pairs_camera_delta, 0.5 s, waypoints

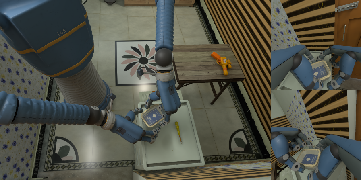R 66 171 821, 58 -10 81, 60 72 -34, 112, tips 27 6 198, 41 144 200, 11 144 200, -18 64 106. L 106 133 804, -30 59 75, -58 -74 35, 59, tips 27 -16 198, 27 -130 199, 11 -73 101, -19 -69 90. Camera 1835, 5 -46 -89

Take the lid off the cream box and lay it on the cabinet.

R: position x=+1 y=+0 z=+1 grip=-36 thumb thumb_x=+0 thumb_y=+18 thumb_z=+0 index index_x=+0 index_y=-20 index_z=+0 middle middle_x=+0 middle_y=-22 middle_z=+0 ring ring_x=+0 ring_y=+0 ring_z=+0 | L: position x=+0 y=+0 z=+0 rotation rx=-0.1 ry=-0.3 rz=+0.0 grip=-15 thumb thumb_x=+1 thumb_y=-34 thumb_z=-4 index index_x=+3 index_y=+34 index_z=-5 middle middle_x=+0 middle_y=+1 middle_z=+1 ring ring_x=+0 ring_y=+1 ring_z=+0
